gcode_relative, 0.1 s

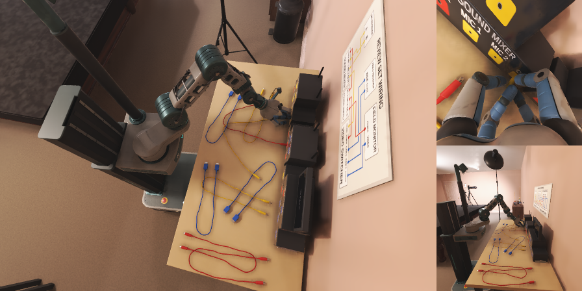R 684 249 27, 73 -6 -68, -8 -100 0, 22, tips 0 -21 158, 28 0 156, 0 19 157, 8 0 142. Base. Camera 506 -336 1064, -13 36 -92, 99 11 -10

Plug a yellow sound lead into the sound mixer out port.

G91 G1 X-5.2 Y0.7 Z2.8 A0.0 B0.0 C0.0 S21.8
